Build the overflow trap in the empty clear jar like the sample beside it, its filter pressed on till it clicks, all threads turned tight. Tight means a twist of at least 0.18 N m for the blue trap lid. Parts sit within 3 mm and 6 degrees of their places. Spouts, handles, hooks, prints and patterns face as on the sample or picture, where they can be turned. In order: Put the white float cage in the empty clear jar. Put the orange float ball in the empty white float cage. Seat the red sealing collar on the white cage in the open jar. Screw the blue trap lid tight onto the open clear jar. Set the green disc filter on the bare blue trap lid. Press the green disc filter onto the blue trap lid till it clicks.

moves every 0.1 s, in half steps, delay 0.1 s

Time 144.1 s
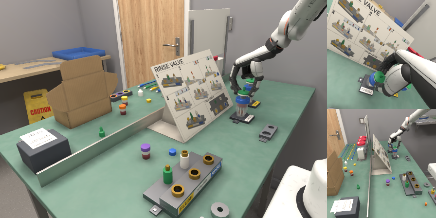C526 R580580464500600500434500575039t521536676i534597678m509596677r486558584l470558576e589466353

hold
Rr500502498l500501498
hold
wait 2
R498496499500502500500t501512498i499494499m500495499
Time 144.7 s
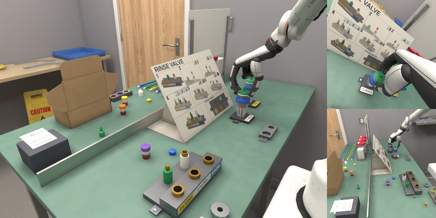C526 R580580464500600500434500575039t521536676i534597678m509596677r486560580l469560572e589466353

R498496499500504500500t501500500i500499500m500499500
R499498497500506500500t500499500i500501500m500501500
R501500498t500499500i500502500m500502500
R501500498502504501500t500499500i500503500m500502500
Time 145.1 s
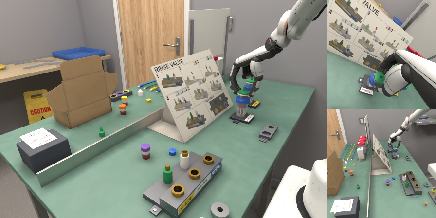C526 R580580464500600500436501577043t521533677i534598678m509597677r486560580l469560572e589466353

R501498498502506501500t500498500i500503500m500503500
R499492497500504500500t501491500i500508500m500508500r500500504l501498505
R499482497t501486500i500513500m500514500r500498505l500498504
R499462497i499512500m500513500r500496506l501497508
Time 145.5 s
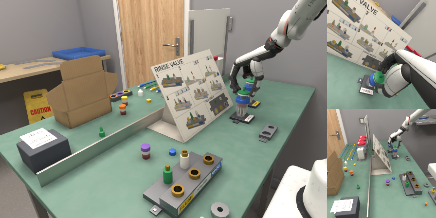C526 R580579464500600500438500579054t521528677i534604678m509603678r486560582l469558575e588466352

R500442496t500493500r500498507l500499505
R500422487i500503500r500499506l500500504
R501414480r500501505l500500502
R500430478i500501500r500500503l500500502
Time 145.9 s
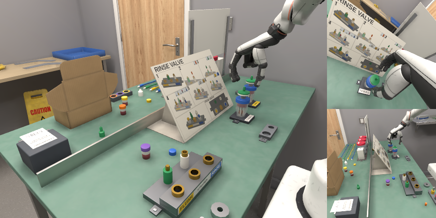C526 R580565462500600501438500579074t521518677i534614678m509614678r486557590l469557581e587464346

R499456479r500500503l501500502
R500480487l501500502
R500494496
Rl500499501
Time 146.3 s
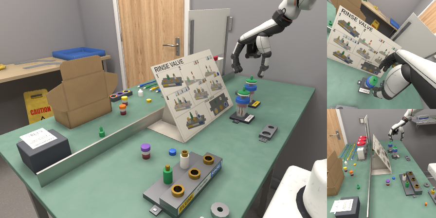C526 R580557459500600500439500579075t521518677i534614678m509614678r486557593l470557583e586462339

Rl500499501
hold
hold
hold
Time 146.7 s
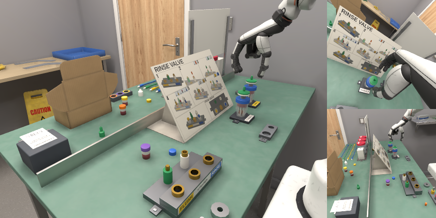C526 R580557459500600500438500579075t521518677i534615678m509614678r486557594l469556584e586462339

hold
hold
hold
hold
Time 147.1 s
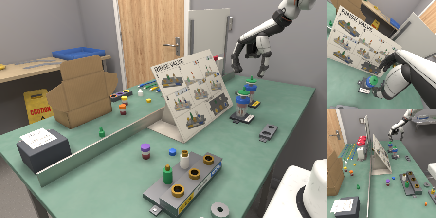C526 R580557459500600500438500579075t521518677i534615678m509614678r486557594l469556584e586462339

done
